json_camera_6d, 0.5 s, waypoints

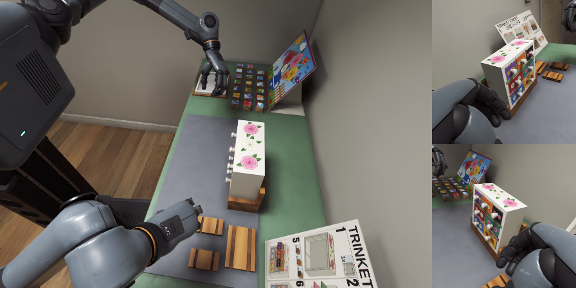R -93 162 484, -20 28 94, 89 -34 30, 25, tips 17 26 123, 25 68 124, 6 68 124, -13 40 66. L -23 -206 789, -30 81 50, -73 -54 43, 40, tips 17 -18 123, 26 -75 125, 6 -75 124, -13 -40 66. Base. Camera 719, 2 -64 -77
{"right": {"position": [-0.093, 0.162, 0.484], "rotation": [-0.401, -0.897, 0.186, 0.894, -0.338, 0.295], "gripper": 0.025, "thumb": [0.017, 0.026, 0.123], "index": [0.025, 0.068, 0.124], "middle": [0.006, 0.068, 0.124], "ring": [-0.013, 0.040, 0.066]}, "left": {"position": [-0.023, -0.206, 0.789], "rotation": [-0.615, 0.234, -0.753, -0.727, -0.537, 0.428], "gripper": 0.040, "thumb": [0.017, -0.018, 0.123], "index": [0.026, -0.075, 0.125], "middle": [0.006, -0.075, 0.124], "ring": [-0.013, -0.040, 0.066]}, "base": [0.000, 0.000, 0.000]}

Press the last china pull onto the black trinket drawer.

{"done": true}
